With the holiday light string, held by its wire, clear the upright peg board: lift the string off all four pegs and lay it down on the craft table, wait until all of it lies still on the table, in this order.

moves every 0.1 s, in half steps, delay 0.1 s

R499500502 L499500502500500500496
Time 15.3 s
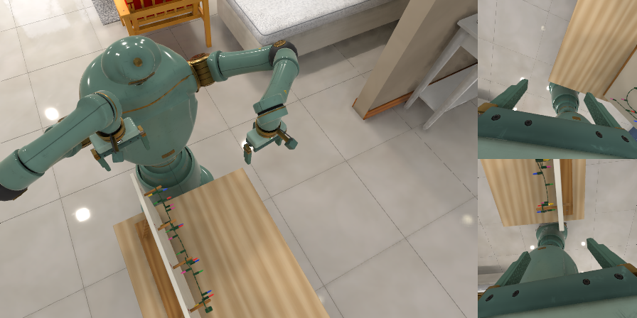C562 R424696360500600500418500443110e365669329 L522714376500600501417501444110e538677444

L491504495498498504500
L481512485497494510492
L468522471495492518500
L456532460491488525492
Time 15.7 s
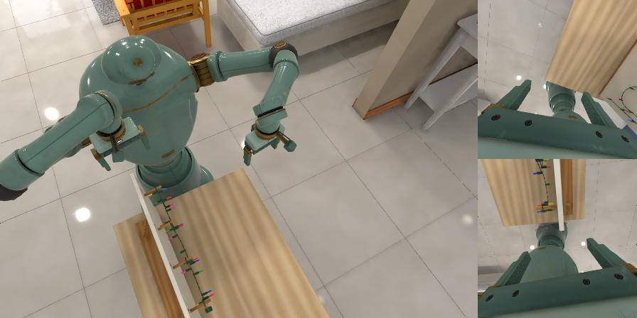C562 R424696360500600500418500443110e365669329 L519716373495600499419495441098e539678443

L450536455488486530500
L447538451487484532492
L447538451487484532500
L445536450487484532492
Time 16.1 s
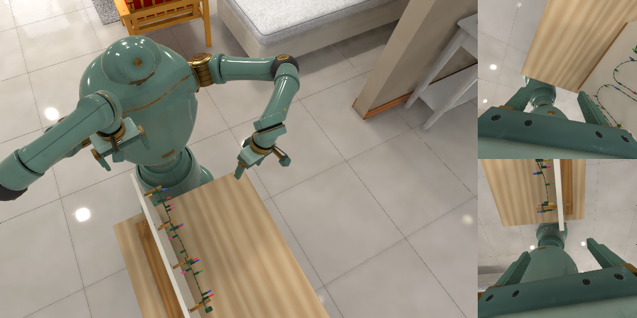C562 R424696360500600500418500443110e365669329 L507726362471595489431471433082e541688437

L445536450487484532500
L447536451487486532492
L447536451487486532500
L448534449487484532492
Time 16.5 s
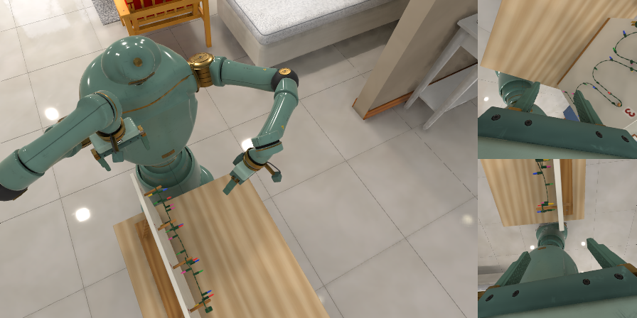C562 R424696360500600500418500443110e365669329 L495734351451584477449451429066e542699432

L448534449487484532500
L449534452487484532492
L449534452488484530500
L450534450488484530492
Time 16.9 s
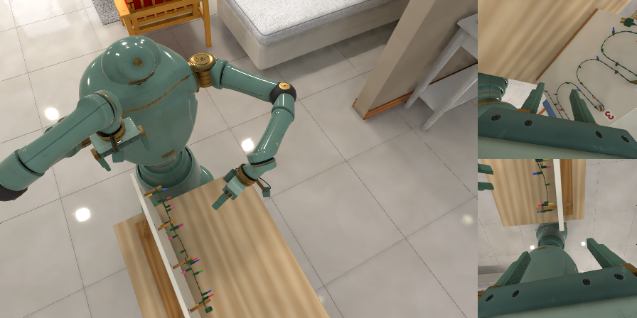C562 R424696360500600500418500443110e365669329 L485741341438571466468438429050e542708429

L450532450487484532500
L450532450487482532500
L450530450487482532500
L449526452488484530500
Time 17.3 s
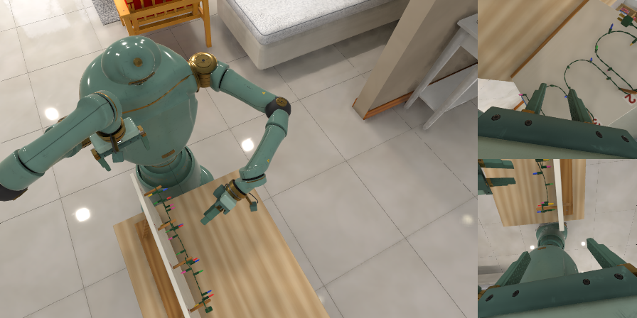C562 R424696360499600500418500443110e365669329 L472748329428549452496427432042e538725423

L454522459488486526500
L466514470491490520497
L479508484495494513500
L492502493497496505500
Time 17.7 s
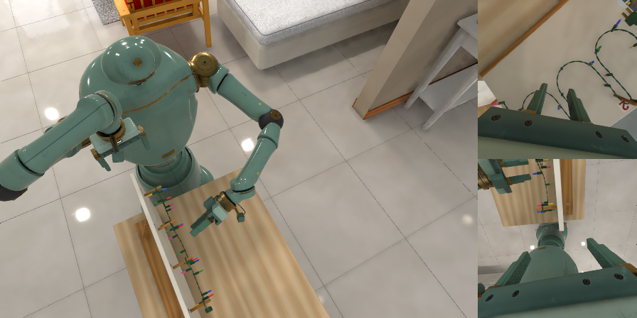C562 R424696360499600500418500443110e365669329 L464752322425535444512424436039e533735420

hold
hold
hold
hold
L488504493
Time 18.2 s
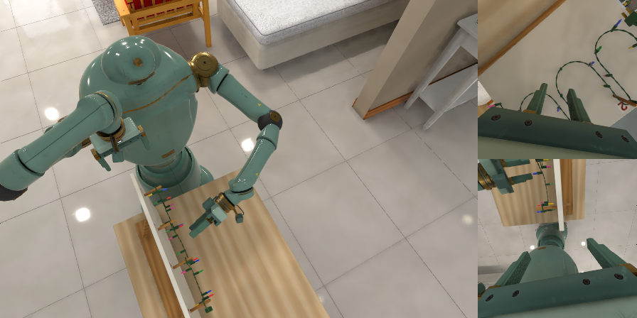C562 R424696360499600500418500443110e365669329 L464752322425534443513423437039e533735420

L476510485
L468514476
L462516470
L465514472
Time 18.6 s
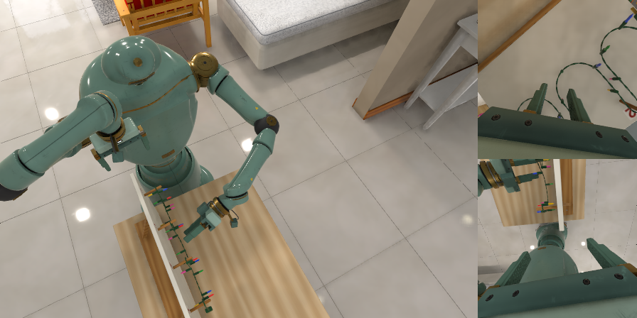C562 R424696360499600500418500443110e365669329 L457755317425534443513424437039e528737415

L470512479500500500491
L480508487
L487506491
L492502493
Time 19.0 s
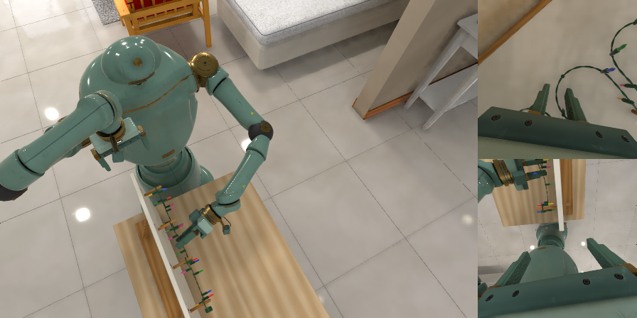C562 R424696360499600500418500443110e365669329 L452757313425534444513424437030e523738411

hold
hold
L501500503500498500470
hold
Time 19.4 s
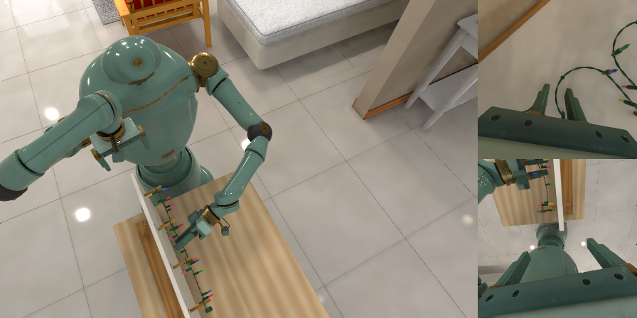C562 R424696360500600500418500443110e365669329 L452758313425534443513424437025e523738410

hold
hold
hold
hold
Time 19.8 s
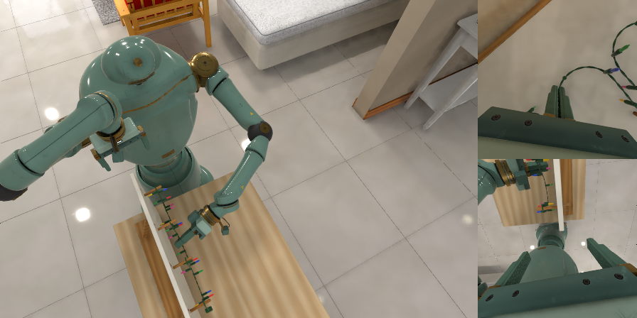C562 R424696360500600500418500443110e365669329 L452758313425534443513424437002e523738410

L511488506
L523478512
L537462520498500499500e532474522
L548446524496500498500
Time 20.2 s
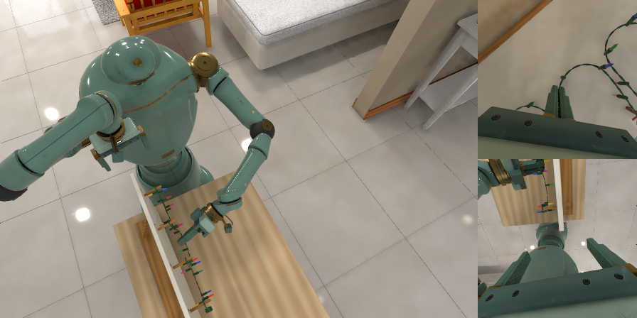C562 R424696360500600500418500443110e365669329 L456754315425534443513423437002e525737412

L550430520492498493500
L546416516489496492500
L538404509483492489500
L530398503480490487500
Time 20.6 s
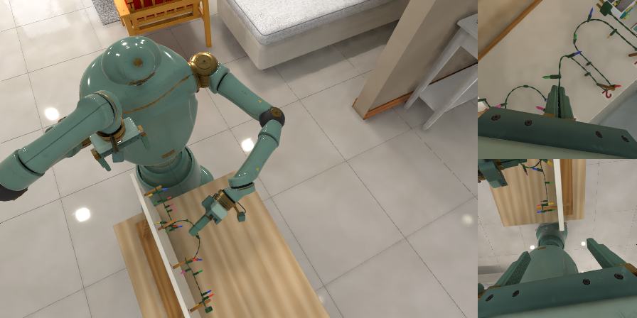C562 R424696360500600500418500443110e365669329 L467735319430533437511417445002e535724419

L525394500476490485500
L523394499476490485500e514430517
L523394499476490485500
L523392499477488483500
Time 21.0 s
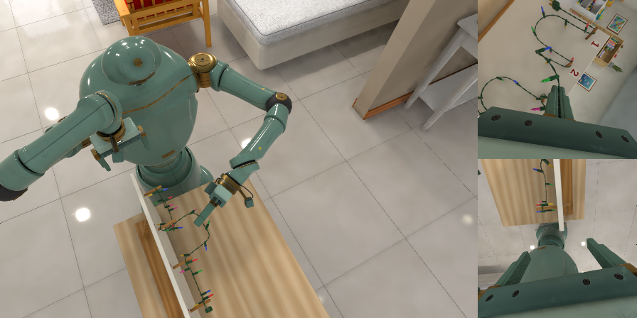C562 R424696360500600500418500443110e365669329 L473712318439528426504408461002e538709423

L523392499476488485500
L523392499476490485500
R500498500 L525392500478488486500
L523392503479486489500
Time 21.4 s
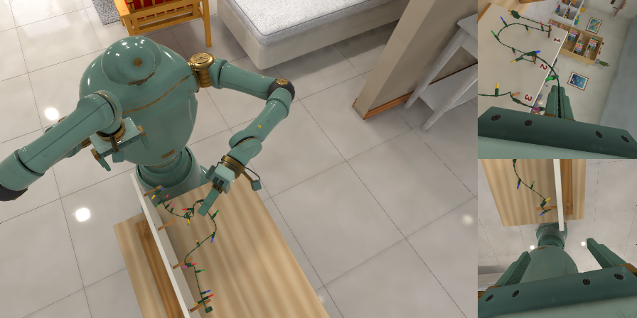C562 R424696360499600500418500443110e365669329 L479689317449521417496403478002e538697426

L521390507480486491500
L519392510481484497500e490444518
L517392514484484500500e488442518
L516390516484482500500e487446520
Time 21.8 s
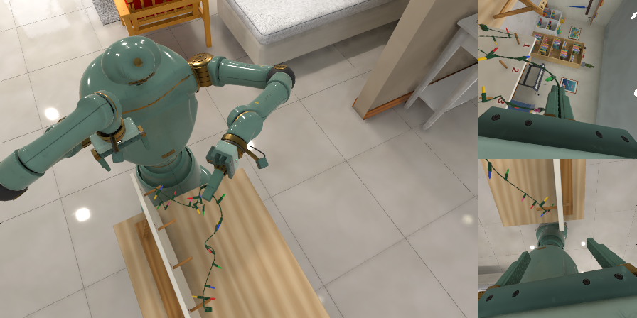C562 R424696360499600500418500443110e365669329 L483665319460511409494401491002e536685429

L517390518483482502500e486452517
L517392518485482503500e482452516
L518392517485482503500e478452511
L516392516485482503500
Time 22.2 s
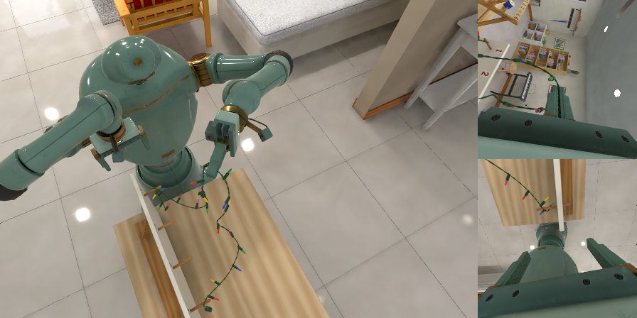C562 R424696360499600500418500443110e365669329 L487641323473499404497400502002e532674433

L516392518485482503500
L516390520485482503500
L516392520483482502500
L517392518483482502500e464458503
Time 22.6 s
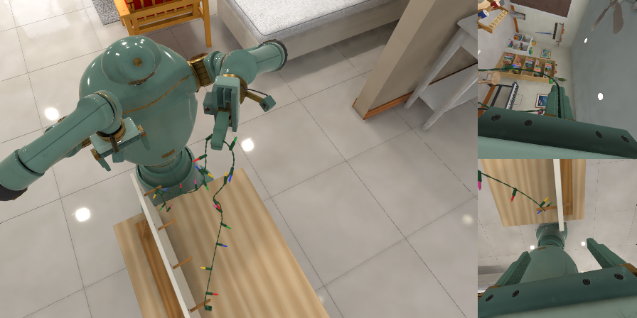C562 R424696360499600500418500443110e365669329 L491617326486487402498401513002e526665433

L519392519485482503500
L518390521485482503500
L516392520483480502500
L516394520483480502500
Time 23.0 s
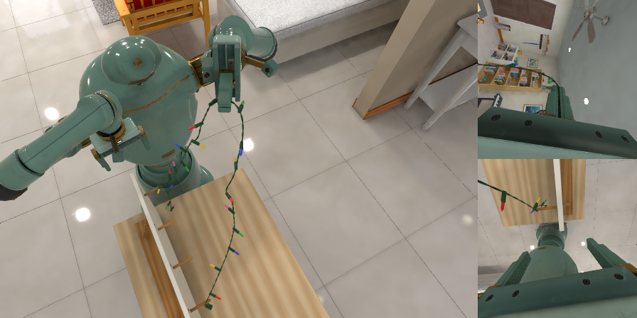C562 R424696360499600500418499443110e365669329 L495593330500476403497403524002e516656432

L515402519485484503500
L514412517487486502500
L511434513490488501500
L507458508493492501500
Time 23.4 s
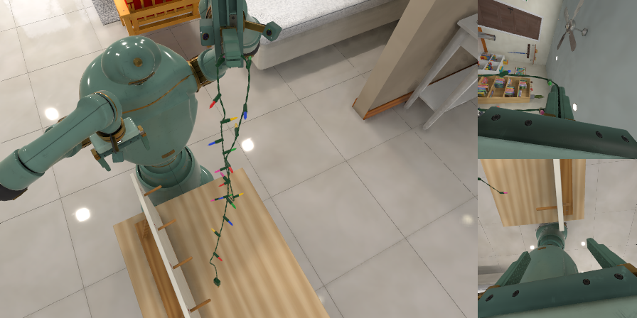C562 R424696360499600500418500443110e365669329 L498575333510468406496405532002e503650428

L504478505
L501492503497498501500
hold
hold
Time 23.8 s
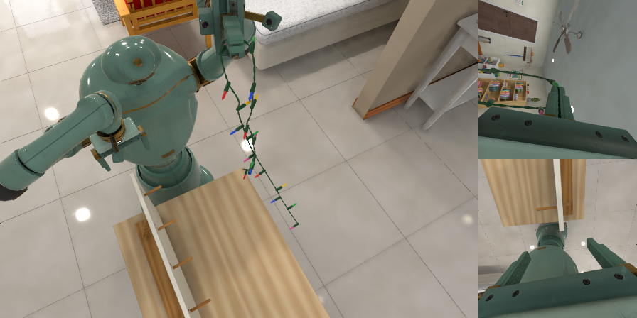C562 R424696360499600500418500443110e365669329 L499572334512466407496406534002e501649427

hold
L500500500
hold
hold
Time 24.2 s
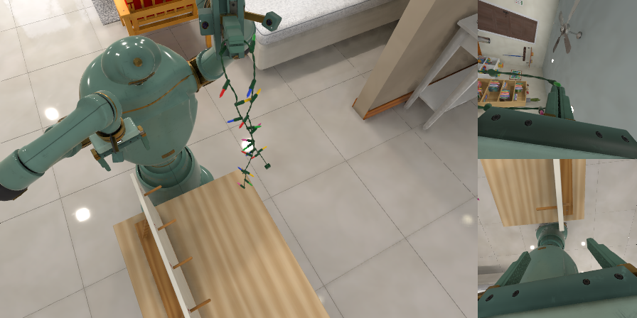C562 R424696360499600500418500443110e365669329 L499572334512466407496406534002e501649427

hold
hold
hold
hold
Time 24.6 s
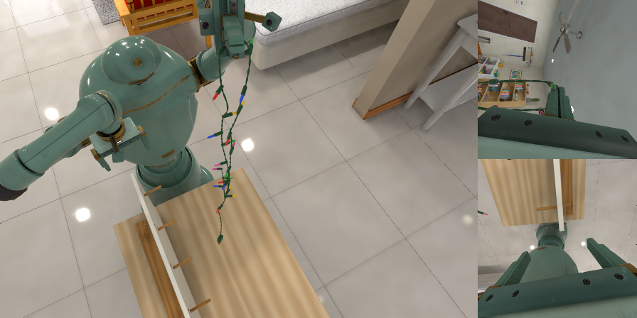C562 R424696360500600500418500443110e365669329 L499572334512466407496406534002e501649427

hold
hold
hold
hold
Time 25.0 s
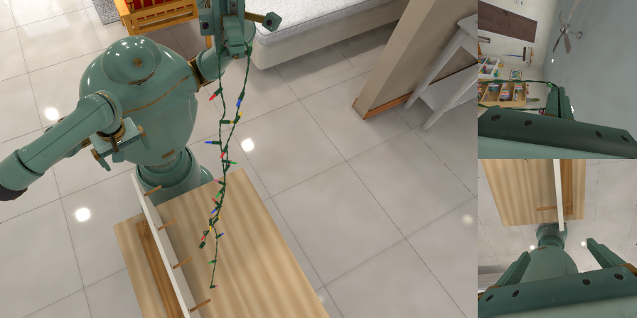C562 R424696360500600500418500443110e365669329 L499572334512466407496406534002e501649427

hold
hold
hold
hold
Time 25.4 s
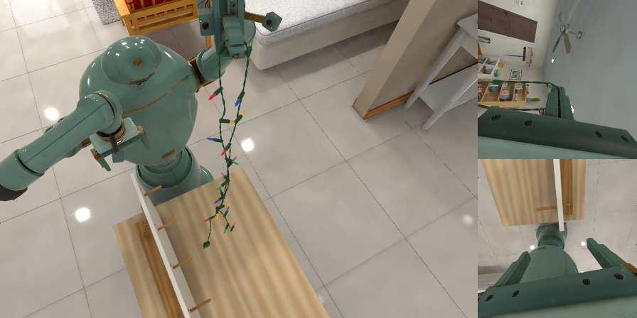C562 R424696360500600500418500443110e365669329 L499572334512466407496406534002e501649427

hold
hold
hold
hold
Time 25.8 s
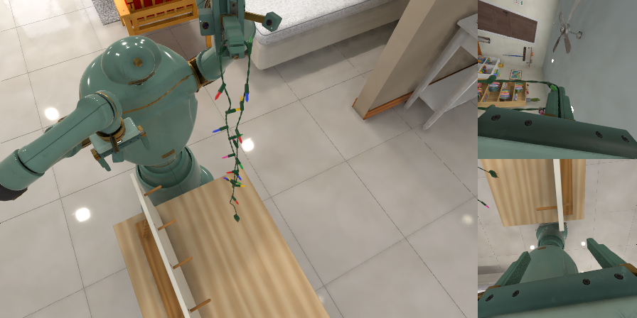C562 R424696360500600500418500443110e365669329 L499572334512466407496406534002e501649427

hold
hold
hold
hold
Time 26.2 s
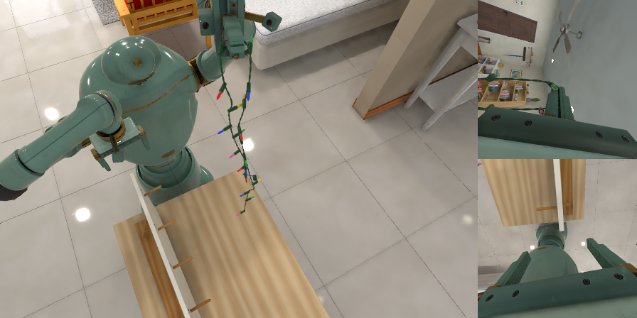C562 R424696360500600500418500443110e365669329 L499572334512466407496406534002e501649427

L501514494504500500500
L505532482509502500500e512504502
L510554469515504501500
L511574458521506502500
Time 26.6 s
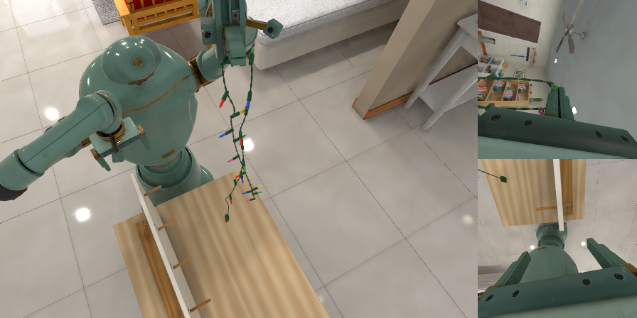C562 R424696360500600500418500443110e365669329 L500579330511472405497404528002e503650427

L515590451524506502500
L518598446527506501500
L516600445529506502500
L513600446530508503500
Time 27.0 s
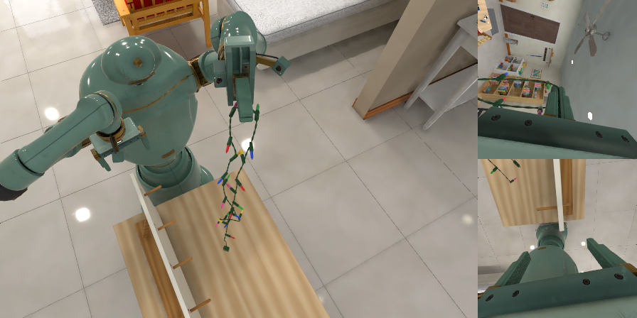C562 R424696360500600500418500443110e365669329 L504601318507492401498400508002e509657422

L511602451529508502500e511524476
L510606456529508502500
L507608465530508500500
L495612475530510498500
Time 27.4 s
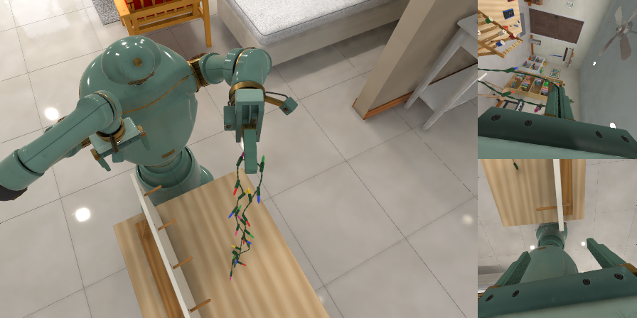C562 R424696360500600500418500443110e365669329 L506624308501514401499401486002e512663417

L484612491530512498500
L477612508529514497500
L472610521528514495500e540526515
L467608528528514495500e535522519
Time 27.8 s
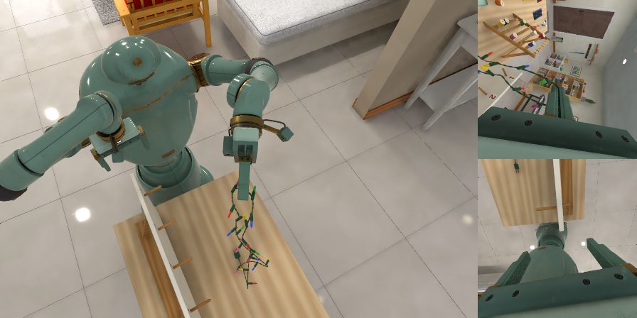C562 R424696360500600500418500443110e365669329 L501650308492535407493406466002e520671418

L462606532528516495500e532522517
L461606534526516494500
L462604536525516495500
L462604536527516496500
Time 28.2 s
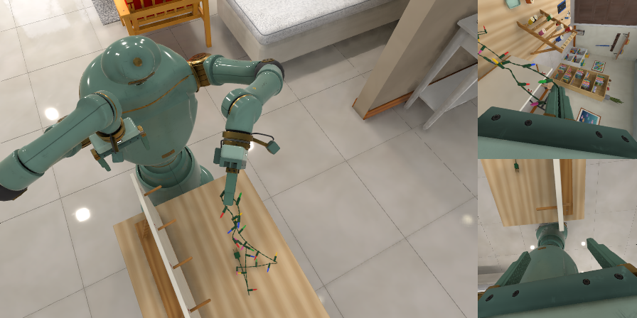C562 R424696360500600500418500443110e365669329 L493673316484552416485415450002e527676422

L460606535528516495500
L463604535526516494500
L464602537526516494500
L466604538526516494500
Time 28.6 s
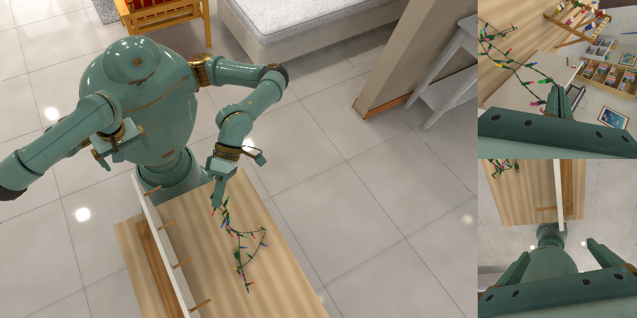C562 R424696360500600500418500443110e365669329 L485696324478568430474427437001e531682422

L466604541524518493500
L470604543523520494500
L475604546522522494500e512530499
L482602550521524491500
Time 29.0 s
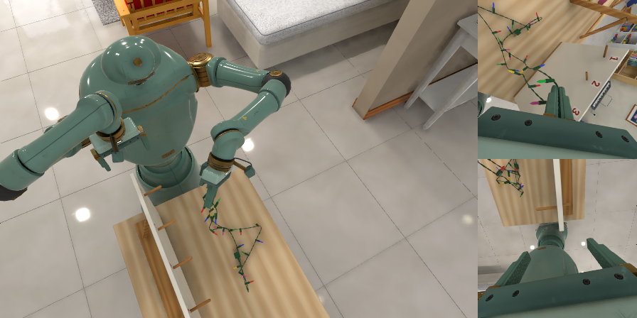C562 R424696360500600500418500443110e365669329 L480717332473579445462439431001e533688422

L491598554517526489500
L496600557515530490500
L502598556515532490500
L505598553515532490500
